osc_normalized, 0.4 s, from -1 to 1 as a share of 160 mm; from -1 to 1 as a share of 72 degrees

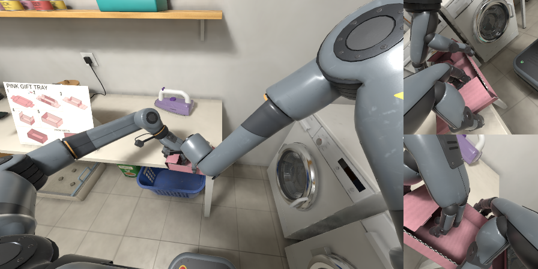R 494 70 35, 0 1 -100, 100 -4 0, 96, tips 17 -18 118, 30 113 118, 6 114 120, -18 110 119. L 489 170 22, 0 10 -99, 7 99 10, 55, tips 17 -12 124, 27 -86 125, 6 -81 125, -16 -80 121. Base. Camera 131 10 537, 71 8 -70, 11 -99 0

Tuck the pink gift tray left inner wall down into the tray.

[0.000, 0.000, 0.000, 0.000, 0.000, 0.000, -1.00, -0.008, -0.003, -0.001, 0.000, 0.000, 0.000, 0.000, 0.000, 0.000, 0.000, 0.000, 0.000, 0.020, -0.039, 0.074, -0.167, 0.009, -0.001, -0.14, 0.000, -0.011, -0.003, -0.007, 0.065, -0.002, 0.000, 0.010, 0.001, 0.000, 0.000, 0.000, 0.000, 0.000, 0.000]
